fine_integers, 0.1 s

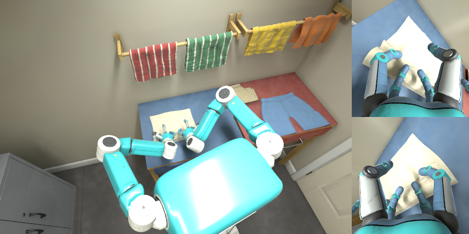R 418 -89 872, 79 -17 -59, -57 18 -80, 51, tips 0 -53 123, 31 0 123, 0 12 123, -32 0 123. L 448 40 871, 78 -17 -61, 58 -16 80, 52, tips 0 53 123, 31 0 123, 0 -12 123, -32 0 123. Base. Camera -92 181 1868, 52 -21 -83, -44 -90 -5
41838,-8866,87183,-14454,18907,-9159,5122,0,-5266,12295,3146,0,12299,0,1196,12323,-3170,0,12310,44803,4001,87055,18373,14328,7395,5164,0,5297,12326,3127,0,12314,0,-1206,12301,-3187,0,12314,0,0,0

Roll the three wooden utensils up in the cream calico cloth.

41661,-8795,86780,-14136,18544,-9521,5096,0,-5271,12292,3195,0,12280,0,1185,12325,-3224,0,12361,44507,4003,86622,18005,13998,7732,5146,0,5226,12321,3168,0,12324,0,-1281,12298,-3207,0,12284,-2,0,-1
